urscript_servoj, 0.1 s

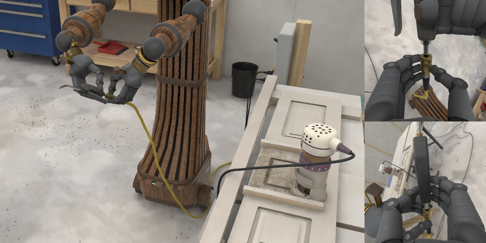R joints 42 -6 40 54 -53 65, 778 6 1025, 48 73 -49, 31 -66 -69, 17, tips 0 -19 145, 23 16 146, 0 16 146, -23 16 146. L joints 40 -6 47 -148 75 -121, 705 32 975, 18 -59 -78, -53 -73 43, 14, tips 0 18 144, 23 -16 146, 0 -14 146, -23 -10 146. Torso joints 944. Camera 1917 706 1611, -84 -29 -47, -34 94 3
servoj([0.7404, -0.1131, 0.6962, 0.9420, -0.9290, 1.1400]) # right
rq_move(220) # right
set_thumb([0.000, -0.019, 0.145]) # right
set_index([0.023, 0.016, 0.146]) # right
set_middle([0.000, 0.016, 0.146]) # right
set_ring([-0.023, 0.016, 0.146]) # right
servoj([0.6987, -0.1086, 0.8272, -2.5823, 1.3113, -2.1064]) # left
rq_move(226) # left
set_thumb([0.000, 0.018, 0.144]) # left
set_index([0.023, -0.016, 0.146]) # left
set_middle([0.000, -0.014, 0.146]) # left
set_ring([-0.023, -0.010, 0.146]) # left
set_torso([0.944])

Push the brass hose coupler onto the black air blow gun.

servoj([0.7378, -0.1131, 0.7014, 0.9415, -0.9298, 1.1405]) # right
rq_move(249) # right
set_thumb([0.000, 0.013, 0.128]) # right
set_index([0.023, -0.004, 0.136]) # right
set_middle([0.000, -0.005, 0.137]) # right
set_ring([-0.023, -0.004, 0.138]) # right
servoj([0.7223, -0.1097, 0.8002, -2.5813, 1.3093, -2.1038]) # left
rq_move(255) # left
set_thumb([0.000, -0.013, 0.127]) # left
set_index([0.023, 0.003, 0.138]) # left
set_middle([0.000, 0.004, 0.138]) # left
set_ring([-0.023, 0.013, 0.133]) # left
